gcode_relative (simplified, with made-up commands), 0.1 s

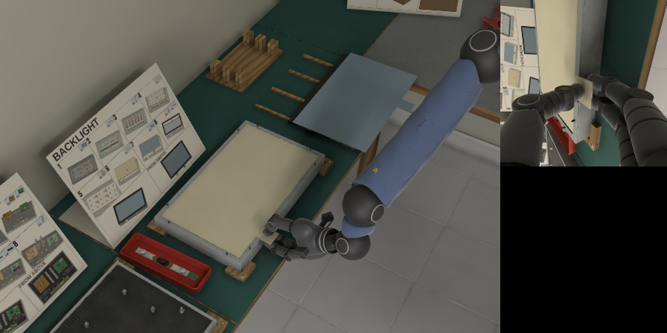R 891 -64 48, 82 -7 -57, -57 0 -82, 0, tips 0 -10 174, 15 13 180, -15 12 179. Base. Camera 440 742 1304, 37 -57 -74, -84 -54 0

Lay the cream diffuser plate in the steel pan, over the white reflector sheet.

G91 G1 X0.0 Y0.0 Z0.0 A0.0 B0.0 C0.0 S7.7
M100 (thumb) 0.0 -4.2 0.6
M100 (index) 0.0 4.3 -0.4
M100 (middle) 0.0 4.2 -0.4
